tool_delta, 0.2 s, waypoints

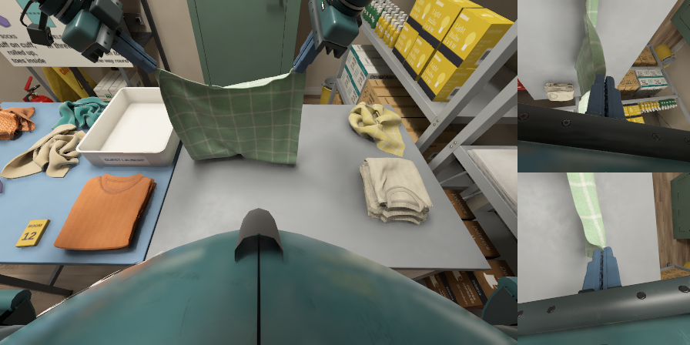R 84 203 428, -34 90 28, -3 -31 95, 2. L -223 204 431, 47 84 28, -2 -30 95, 2. Base. Head 0 53. Camera 1347, 0 79 61, 100 0 0

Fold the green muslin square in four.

R505513483499500503501 L492513484499500498498 B500500500
